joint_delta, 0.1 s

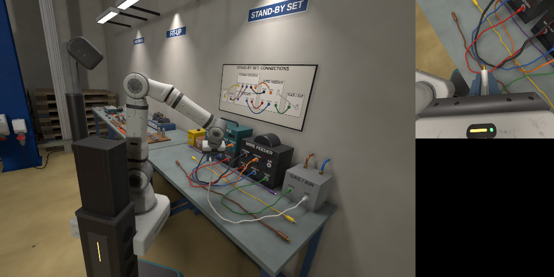R joints 73 -3 125 32 66 -111, 263 -291 205, 45 19 -87, 40 -92 0, 15. Torso joints 439. Base. Camera -637 -457 616, 93 19 -31, 23 -97 7

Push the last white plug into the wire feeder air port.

R550536453504494534485 B500500500
